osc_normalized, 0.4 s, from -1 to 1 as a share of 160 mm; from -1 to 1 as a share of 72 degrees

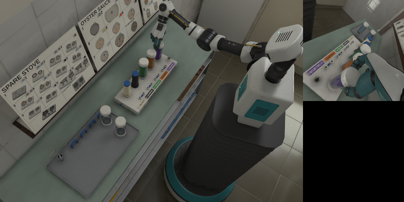R 536 -395 190, 0 0 -100, 12 99 0, 54, tips 15 11 125, 24 81 126, 6 81 126, -10 41 66, -21 39 59. Base. Camera 353 784 1485, 8 -51 -86, -96 -27 8

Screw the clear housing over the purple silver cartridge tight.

[0.002, -0.004, 0.002, -0.006, 0.001, -0.187, 0.24, 0.002, 0.059, -0.013, 0.003, -0.042, -0.007, 0.000, -0.041, -0.005, 0.000, -0.001, -0.031, 0.003, 0.000, -0.020, 0.000, 0.000, 0.000]
